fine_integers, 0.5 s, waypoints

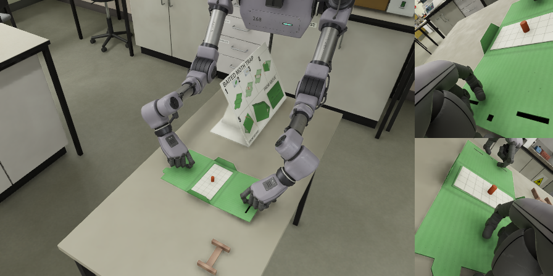R 612 -158 -1, 2 5 -100, 41 91 5, 29, tips 15 16 108, 24 77 110, 5 43 75, -11 40 66, -27 37 60. L 679 160 9, 4 -5 -100, -61 79 -7, 29, tips 16 -16 108, 24 -77 110, 5 -43 74, -11 -40 66, -27 -37 60. Base. Camera 1385 276 921, -69 -29 -67, -40 92 1
61249,-15843,-83,6566,30587,782,2923,1522,1566,10841,2363,7665,10960,500,4313,7453,-1131,4014,6602,-2699,3739,5971,67876,16007,870,-10099,29536,-999,2870,1553,-1640,10841,2363,-7674,10977,500,-4345,7393,-1129,-3989,6604,-2702,-3749,5960,0,0,0

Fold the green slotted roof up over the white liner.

61366,-14845,412,6585,30709,-52,2901,1536,1614,10942,2370,7596,10933,500,4313,7463,-1132,4015,6677,-2700,3738,6014,67625,15079,1108,-10142,29654,-393,2886,1561,-1624,10804,2332,-7681,10972,500,-4346,7403,-1132,-3993,6653,-2696,-3824,5975,-3,-17,2
